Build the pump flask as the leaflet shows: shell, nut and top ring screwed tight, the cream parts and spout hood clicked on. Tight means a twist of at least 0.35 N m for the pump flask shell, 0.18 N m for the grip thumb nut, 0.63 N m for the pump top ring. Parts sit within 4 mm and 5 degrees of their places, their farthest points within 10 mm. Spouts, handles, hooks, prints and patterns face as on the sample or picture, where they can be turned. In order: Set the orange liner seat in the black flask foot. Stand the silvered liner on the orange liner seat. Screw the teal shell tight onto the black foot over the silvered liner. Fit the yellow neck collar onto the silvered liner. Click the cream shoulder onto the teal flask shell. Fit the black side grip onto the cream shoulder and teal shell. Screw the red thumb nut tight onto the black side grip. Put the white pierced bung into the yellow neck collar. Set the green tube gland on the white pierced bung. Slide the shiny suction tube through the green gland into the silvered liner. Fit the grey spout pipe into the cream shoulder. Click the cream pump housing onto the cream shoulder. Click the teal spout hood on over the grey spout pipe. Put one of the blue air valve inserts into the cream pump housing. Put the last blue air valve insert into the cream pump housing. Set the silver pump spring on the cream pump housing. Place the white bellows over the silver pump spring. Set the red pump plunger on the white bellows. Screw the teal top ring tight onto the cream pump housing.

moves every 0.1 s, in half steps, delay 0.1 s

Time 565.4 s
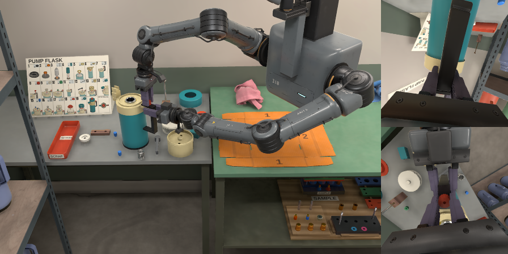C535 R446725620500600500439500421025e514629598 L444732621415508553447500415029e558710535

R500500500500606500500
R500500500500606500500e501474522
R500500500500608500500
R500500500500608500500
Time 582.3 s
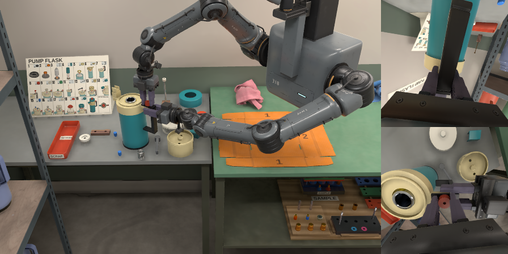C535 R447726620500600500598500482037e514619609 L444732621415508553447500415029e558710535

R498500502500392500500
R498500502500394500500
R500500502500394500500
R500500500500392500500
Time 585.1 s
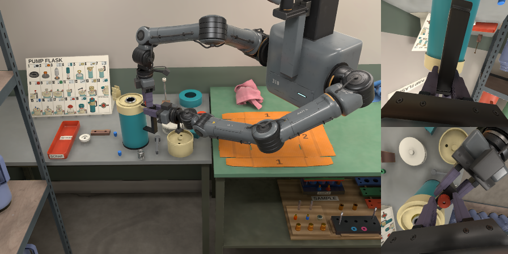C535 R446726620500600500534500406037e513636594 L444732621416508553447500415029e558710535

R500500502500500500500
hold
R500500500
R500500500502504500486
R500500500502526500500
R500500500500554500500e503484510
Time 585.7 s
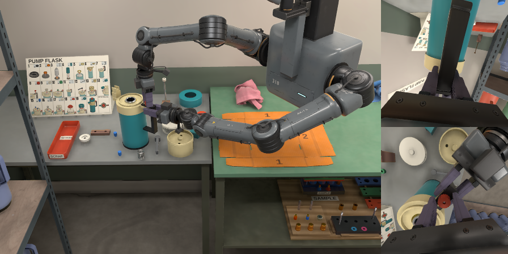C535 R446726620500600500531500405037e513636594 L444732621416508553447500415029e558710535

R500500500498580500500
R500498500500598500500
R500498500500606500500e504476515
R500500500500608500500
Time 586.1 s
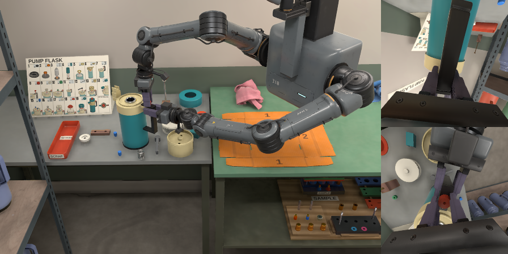C535 R447726620500600500467500406026e514631597 L444732621415508553447500415029e558710535

R500500500500608500500e503472521
R500500500500608500496
R500498500500606500500
R500500500500606500500
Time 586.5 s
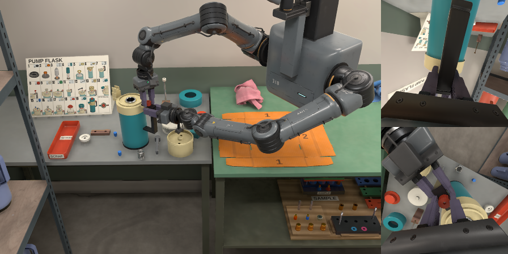C535 R446726620500600500408500461026e514626601 L444732621416508553447500415029e558710535

R500500500500608500500e503474525
R500500500500608500500
R500500500500608500500
R502500500500606500500e502488514
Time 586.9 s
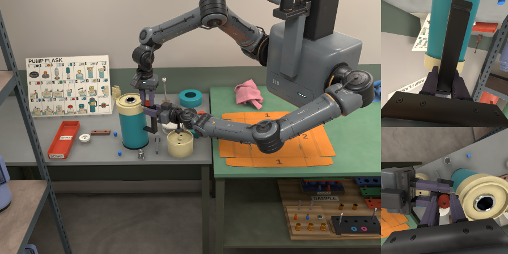C535 R446726620500600500409500542026e514621607 L444732621415508553447500415029e558710535

R502500500500606500500e501492506
R502500500500608500500e502496502
R502500500500608500500e502500498
R500500500500606500500e502498500
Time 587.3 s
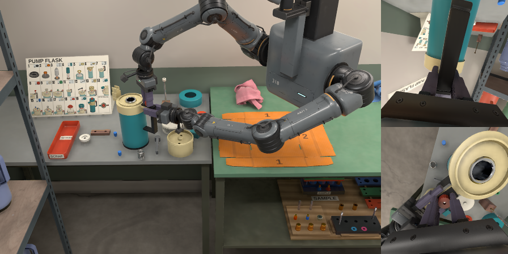C535 R446726620500600500470500595026e514620608 L444732621416508553447500415029e558710535

R500500498500606500500e500500498
R502500498500608500500e503504494
R502500498500608500500e502500498
R500500498500606500500e502500496
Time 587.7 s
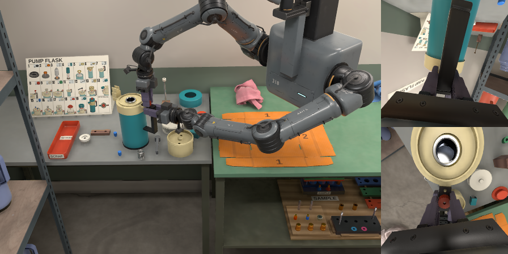C535 R446726620500600500550500587026e514620608 L444732621416508553447500415029e559710535

R500500498500606500500e500500498
R500500498500606500500e502500500
R500500498500608500500e502500498
R500500498500608500500e502498502
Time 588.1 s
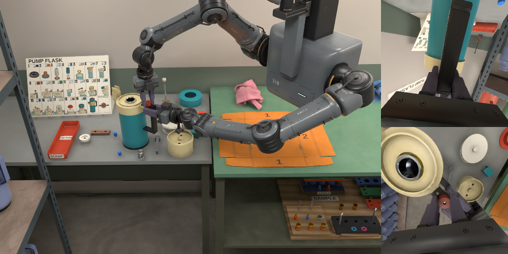C535 R446726620500600500598500522026e514620608 L444732621415508553447500415029e558710535

R500500498500604500500
R500500498500600500500
R500500498500582500500
R500500498500560500500
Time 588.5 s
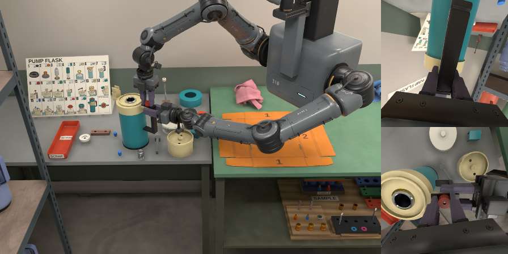C535 R446726620500600500585500447026e514617612 L444732621415508553447500415029e558710535

R500500498500532500500
hold
hold
R500500498500472500511
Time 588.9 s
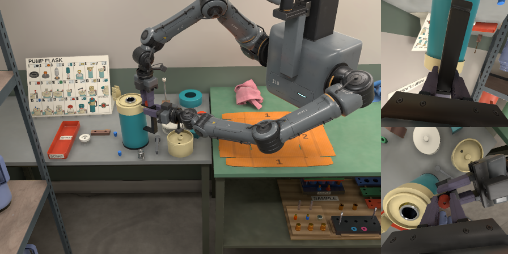C535 R446726620500600500572500431026e514616613 L444732621415508553447500415029e558710535

R500500500500444500500
R500500498500418500500
R500500498500400500500
R500500500500392500500
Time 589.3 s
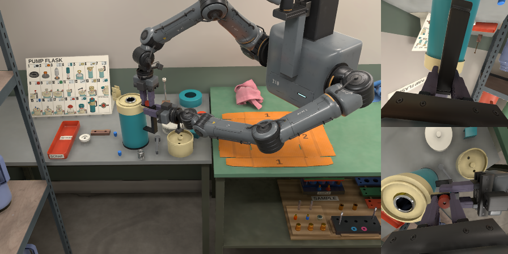C535 R447726620500600500596500472036e515619608 L444732621416508553447500415029e558710535

R498500502500392500500
R498500500500392500500
R500500500500392500500
R500500500500394500500
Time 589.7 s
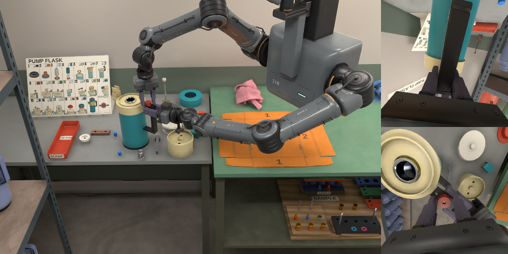C535 R447726620500600500585500552037e514625602 L444732621416508553447500415029e558710535

R500500502500394500500
R498500500500392500500e498518484
R498500500500392500500
R498498502500394500500
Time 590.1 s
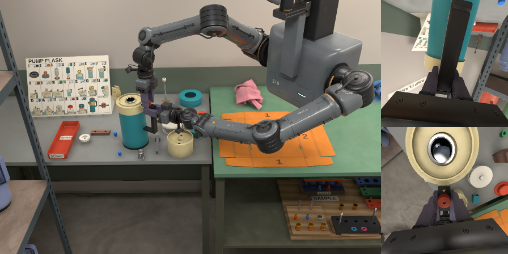C535 R447726620500600500519500598037e514630598 L444732621416508553447500415029e558710535

R500500500500394500500
R500500500500392500500
R500500500500392500500e499508496
R500500500500394500500e500498502
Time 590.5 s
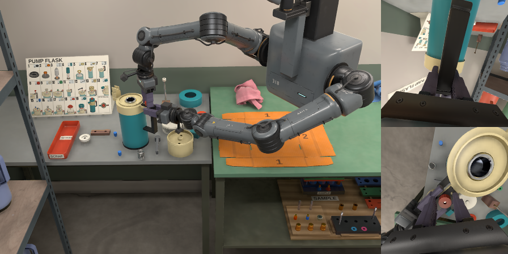C535 R447726620500600500440500580037e514634594 L444732621416508553447500415029e558710535

R500500502500394500500e500496504
R500500500500392500500e498498502
R500500500500392500500e500498502
R500500500500392500500e500500500
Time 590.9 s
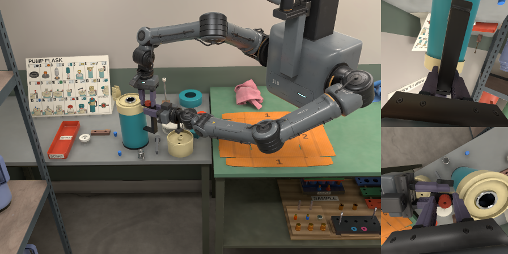C535 R447726620500600500400500510037e514634595 L444732621416508553447500415029e558710535

R500500500500394500500e498506498
R498500502500394500500e498500500
R500500500500392500500e500500500
R500498500500392500500e502498500
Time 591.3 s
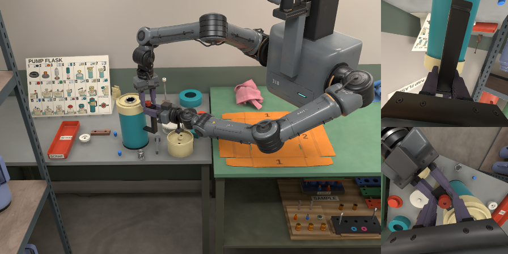C535 R446726620500600500425500434037e513634595 L444732621416508553447500415029e558710535

R500500500500394500500e500500500
R500500500500394500500e500496502
R500500500500400500500
R500500500500418500500e499512494
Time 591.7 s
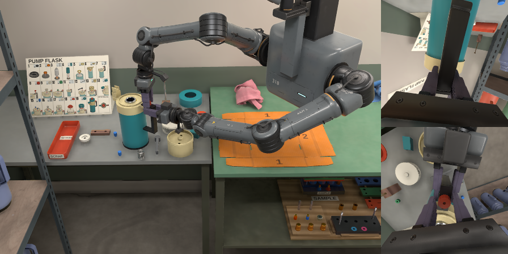C535 R447726620500600500498500400037e513634594 L444732621416508553447500415029e558710535

R500500500500440500500
R498500502500468500500
hold
hold
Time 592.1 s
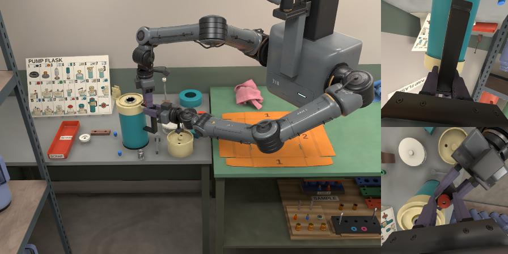C535 R446726620500600500534499406037e513636594 L444732621416508553447500415029e558710535

hold
R500500500502526500481
R500500500502554500500
R502500500500580500500e502478512
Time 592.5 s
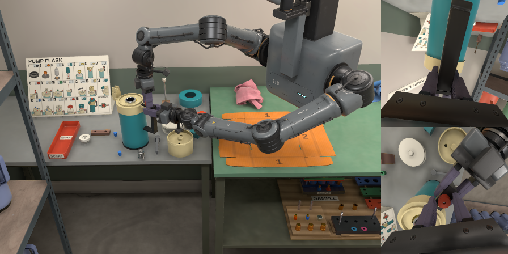C535 R446726620500600500521500402037e513635594 L444732621416508553447500415029e558710535

R500500502500602500500
R498498500500610500500
R500500500500612500500e504474519
R500500500500612500500
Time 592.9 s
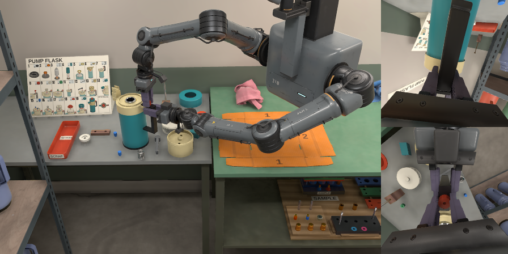C535 R446726620500600500447500415026e514630598 L444732621416508553447500415029e558710535

R500500500500612500500
R500500500500612500490e503474523
R500500500500612500500
R500498502500612500500
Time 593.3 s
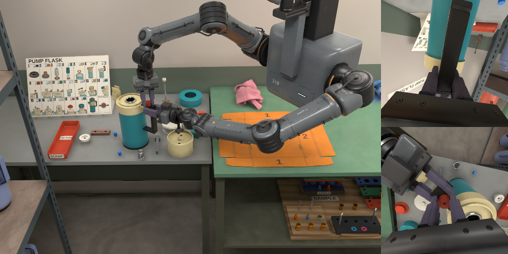C535 R446726620500600500401500486026e514624602 L444732621416508553447500415029e558710535

R502500502500614500500e502472529
R502500500500614500500
R502498500500612500500e500488514
R502500500498612500500e502498502
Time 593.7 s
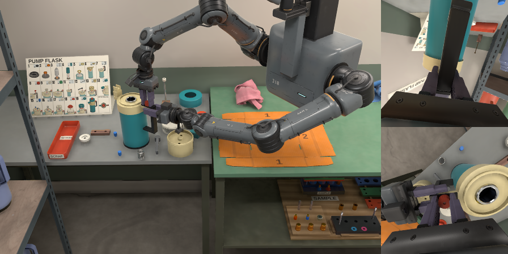C535 R446726620500600500426500567026e514620607 L444732621416508553447500415029e558710535

R502500500500612500500e502498502
R502500498500614498500e500500500
R504498500498614498500e499502496
R504498500498614498500
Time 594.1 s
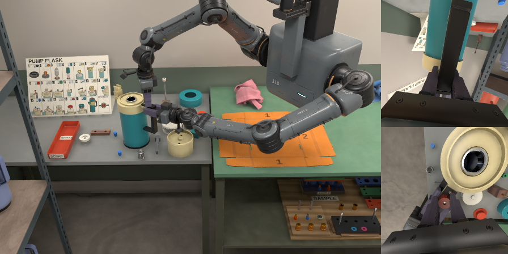C535 R446726620499600500503500600026e514620607 L444732621416509553447500415029e558710535

R504500499500612498500e500498504
R502498498498612500500e500502498
R502498498498612500500e500500500
R500498498498612500500e500500500
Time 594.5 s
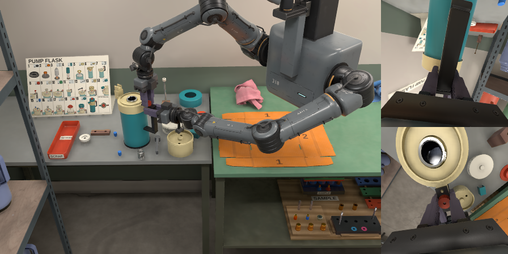C535 R446726620500600501578500562026e514620607 L445732621416509553447500415029e558710535

R500498496498610500500
R500498496498596500500e500500500
R500498500500580500500
R502500502500566500500
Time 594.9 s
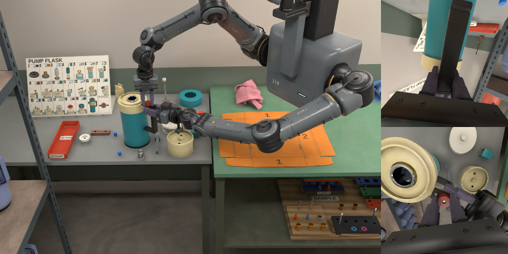C535 R446726620500600500600500490025e514620608 L445732622416509554446500416029e558710535

R502500502500556500500
R500500502500552498500
R502500502500550498500
R502500502500548500500
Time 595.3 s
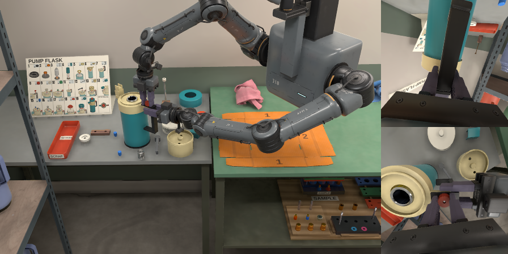C535 R446726620500600500587500451025e514617611 L445732621416509554446500416029e558710535

R502500502500542500500
R502500500500526500500
hold
hold
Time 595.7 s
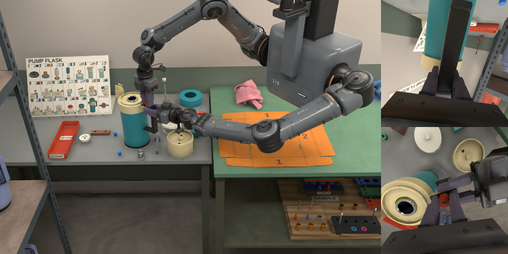C535 R446726620500600500573501432025e514616612 L445732621417509554445500416029e558710534

R502500500500504498512
hold
hold
R502500502
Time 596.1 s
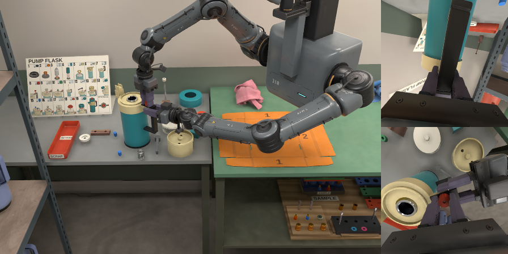C535 R446726620500600500572500431036e514616612 L444732621416509554446500416029e558710535

R500500502500496500500
R500500500500472500500
R500500498500446500500
R498500500500424500500
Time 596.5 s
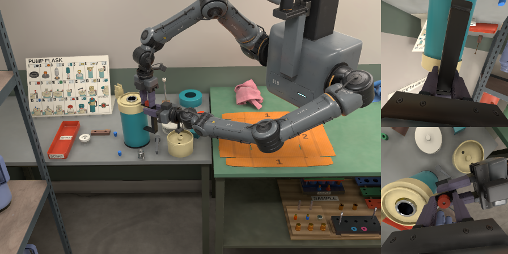C535 R447726620500600500582500442037e514618610 L444732622416509553446500416029e558710535

R500500500498408500500
R500500500498402500500
R498500500500402500500
R498500498500400500500
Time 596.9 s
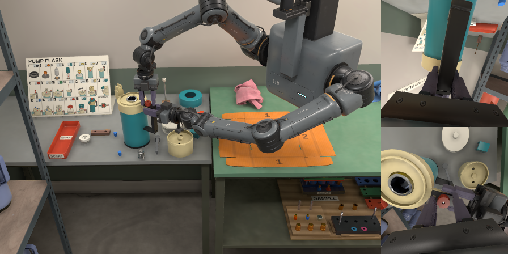C535 R447726620500600500600500509037e514622605 L444732622416509553447500415029e558710535

R500500500500402500500
R500500502500402500500
R500500502500402500500
R500500500500400502500e500518484
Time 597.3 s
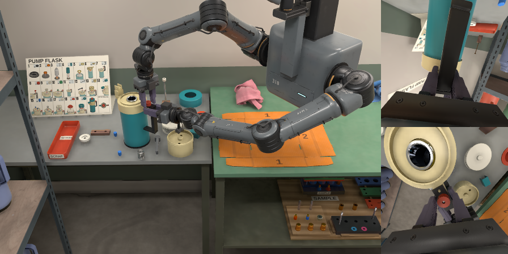C535 R447726620501600500566500575037e514627600 L444732622416509553447500415029e558710535

R500498498500400500500
R500500500500404500500
R498500500500412500500
R500500500500428500500
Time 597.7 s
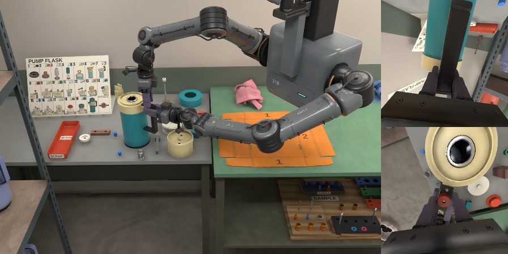C535 R447726620500600500497500600037e514632596 L444732621416509553447500415029e558710535

R500500500500446500500
R500500500500470500500
hold
hold
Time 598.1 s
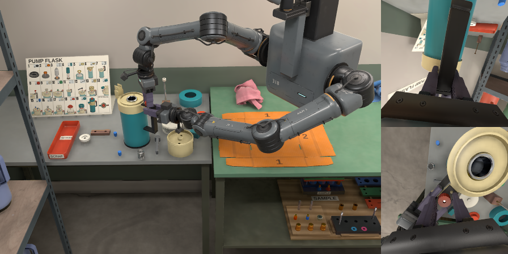C535 R447726620500600500464500593037e514633595 L444732621416509553447500415029e558710535

R500500500500522500481
R500500500500548500500
R498500500500572500500e500478516
R498500500500592500500
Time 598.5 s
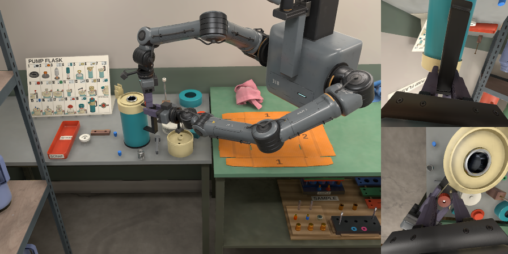C535 R447726620500600500488500599037e514631597 L444732621416509553447500415029e558710535

R500498500500602500500
R500498502500604500500
R498500502500602500500
R500500504500598500492
